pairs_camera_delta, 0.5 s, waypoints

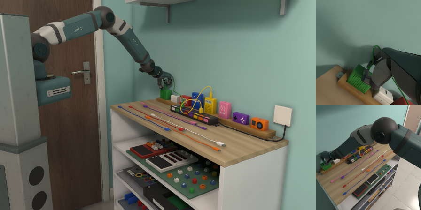R 48 -101 1618, 12 81 58, 76 -45 47, 2, tips 19 34 107, 19 57 108, 7 45 62. Base. Camera 376, 1 -97 -24

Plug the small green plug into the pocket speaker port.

position x=-3 y=+2 z=-4 rotation rx=-2.2 ry=+0.7 rz=+6.6 grip=-2 thumb thumb_x=+2 thumb_y=+20 thumb_z=-13 index index_x=+4 index_y=-19 index_z=-13 middle middle_x=+0 middle_y=+0 middle_z=+0 | base forward=+0 left=+0 turn_left=+0.0
